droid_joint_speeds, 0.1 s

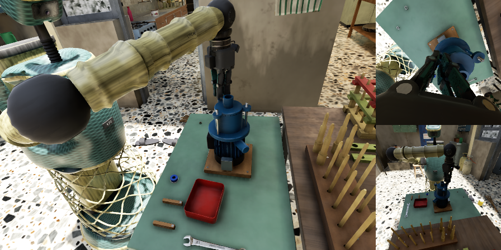R joints 113 16 90 92 -67 -95 -154, 679 125 277, -1 0 -100, 77 -63 0, 8. Torso joints 447. Camera 891 -493 597, -42 71 -57, 89 43 -13

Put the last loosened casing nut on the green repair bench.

[0.16, -0.04, 0.00, -0.02, 0.19, -0.03, 0.57, 1.00, 0.000]
